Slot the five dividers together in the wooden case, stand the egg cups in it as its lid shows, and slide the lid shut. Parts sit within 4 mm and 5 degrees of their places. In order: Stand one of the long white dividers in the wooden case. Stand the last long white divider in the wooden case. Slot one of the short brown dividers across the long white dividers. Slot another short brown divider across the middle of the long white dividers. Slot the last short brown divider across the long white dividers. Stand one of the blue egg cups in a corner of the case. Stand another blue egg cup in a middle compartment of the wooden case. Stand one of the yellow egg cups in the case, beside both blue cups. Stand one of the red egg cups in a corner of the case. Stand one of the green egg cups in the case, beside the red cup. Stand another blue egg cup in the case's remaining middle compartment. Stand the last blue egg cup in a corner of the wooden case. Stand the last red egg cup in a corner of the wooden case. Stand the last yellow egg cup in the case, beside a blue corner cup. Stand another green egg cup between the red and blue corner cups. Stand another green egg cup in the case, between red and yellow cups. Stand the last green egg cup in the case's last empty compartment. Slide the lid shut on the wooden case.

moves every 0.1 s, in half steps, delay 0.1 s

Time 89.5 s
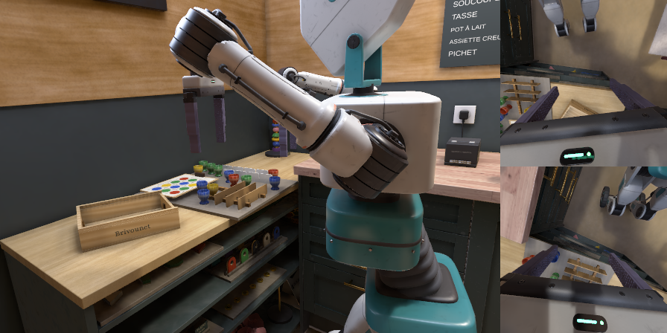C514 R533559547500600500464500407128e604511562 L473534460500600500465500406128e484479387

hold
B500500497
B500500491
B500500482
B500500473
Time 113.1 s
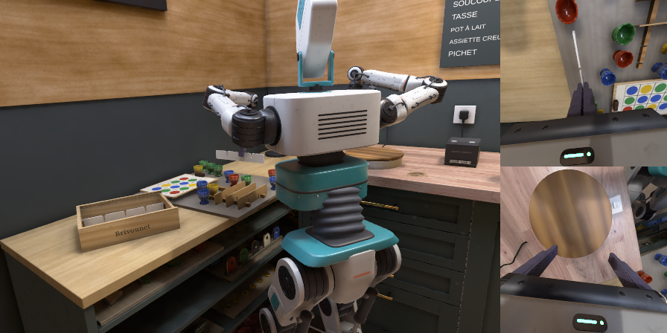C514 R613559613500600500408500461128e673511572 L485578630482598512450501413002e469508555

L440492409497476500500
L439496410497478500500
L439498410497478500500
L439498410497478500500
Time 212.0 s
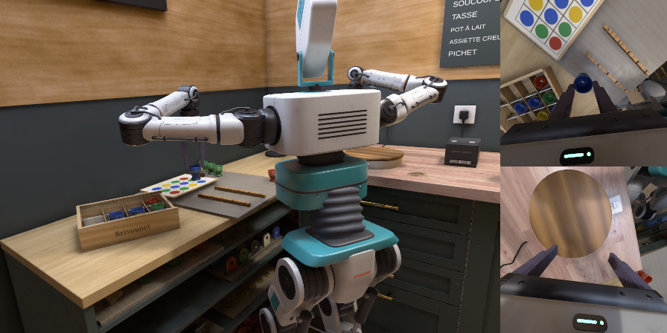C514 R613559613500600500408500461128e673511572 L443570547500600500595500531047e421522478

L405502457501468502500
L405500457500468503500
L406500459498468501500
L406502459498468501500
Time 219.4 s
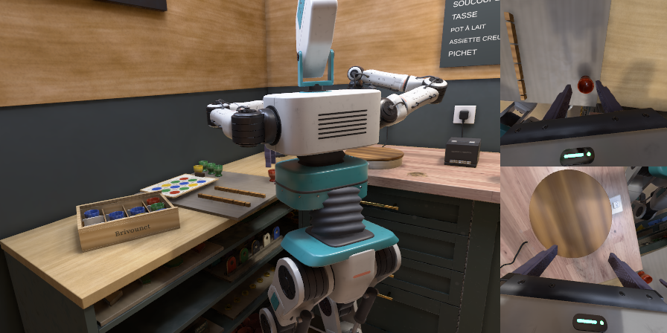C514 R613559613500600500408500461128e673511573 L520588614499600499535501594060e471523558

hold
hold
L500502500
hold
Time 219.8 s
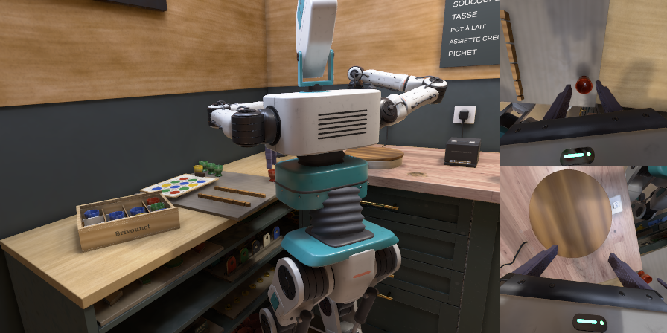C514 R613559613500600500408500461128e673511573 L521589614500600500535500594060e471523558

hold
hold
L500510500
L500520500
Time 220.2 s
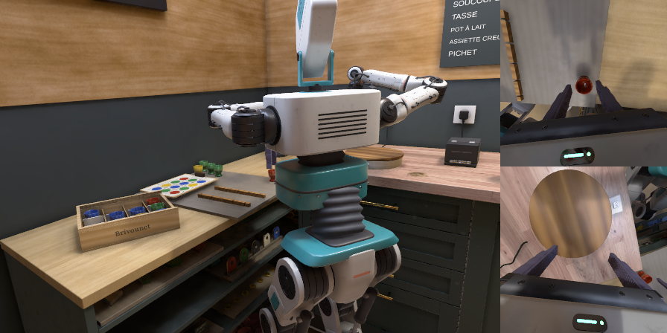C514 R613559613500600500408500461128e673511573 L521589614500600500535500594060e471523558

L498526501
L498522501
L500514500
hold
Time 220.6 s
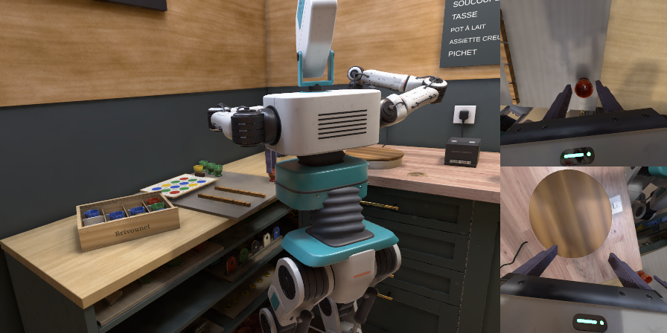C514 R613559613500600500408500461128e673511573 L520594614500600500535500594060e471526558

hold
L500498500500500500460
L500498500500500500460
L500500500500500500460
hold
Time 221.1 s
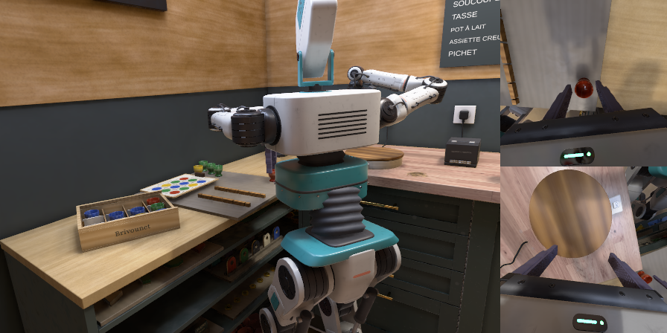C514 R613559613500600500408500461128e673511573 L520594614500600500535500594058e471526558

L500500500500500500460
L500500500500500500490
L500500500500500500490
L500500500500500500490
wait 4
L500480500
L500458500
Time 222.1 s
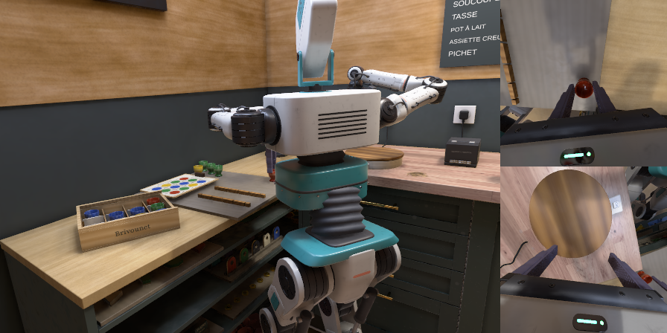C514 R613559613500600500408500461128e673511573 L520594614500600500535500594045e471526558

L500430500
L496410495500502500500
L474422475500506500500
L448446453500510500500
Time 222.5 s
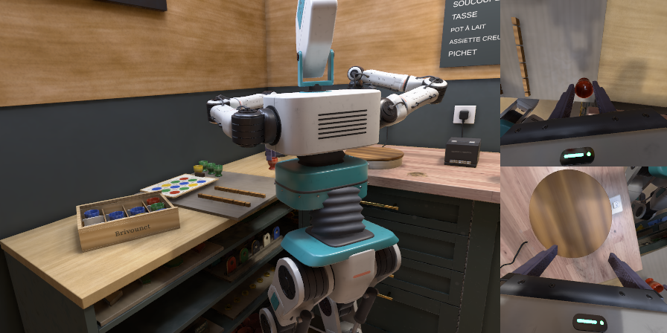C514 R613559613500600500408500461128e673511573 L520578613500600501537500593045e471519557

L430470438499518498500
L425484432499526498500
L424492428498528501500
L423496426498526501500
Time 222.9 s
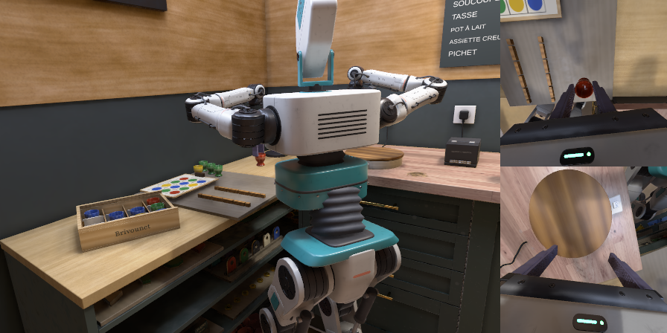C514 R613559613500600500408500461128e673511573 L504571600500600501551499586045e454516548

L422498427497524500500
L422498427497524500500
L424498428497524500500
L424496428498522501500
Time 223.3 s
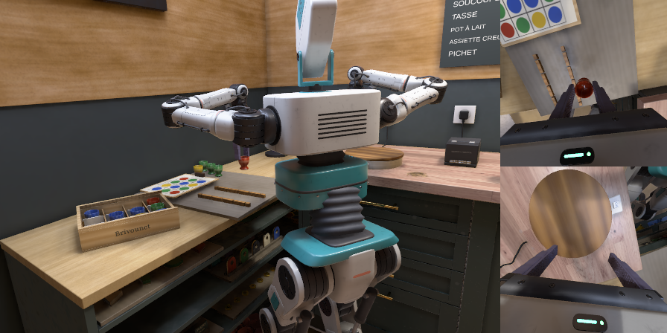C514 R613559613500600500408500461128e673511573 L487570584500600501566499575045e437517532

L423498429498522501500
L423498429498524501500
L423498429497524500500
L423498429497524500500
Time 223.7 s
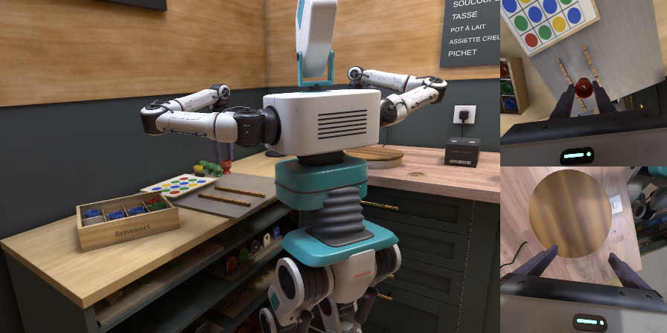C514 R613559613500600500408500461128e673511573 L470570568500600501578499562045e425519512

L423498429498522501500
L423498429498522501500
L424498430498524501500
L426500429500524500500
